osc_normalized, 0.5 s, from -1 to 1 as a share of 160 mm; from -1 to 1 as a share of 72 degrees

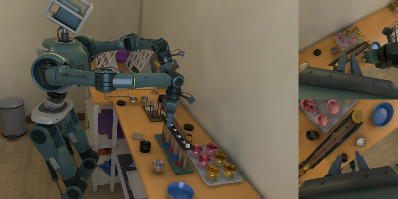R 608 -226 226, 1 0 -100, -11 -99 0, 42. L 621 -99 358, 52 -21 -83, -39 -92 -1, 14. Base. Camera 572 -1333 830, -6 91 -41, 99 10 9

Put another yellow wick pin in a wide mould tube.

[0.000, 0.000, 0.000, 0.000, 0.000, 0.000, 0.24, -0.013, 0.021, -0.090, -0.013, 0.003, 0.000, 1.00, 0.000, 0.000, 0.000]
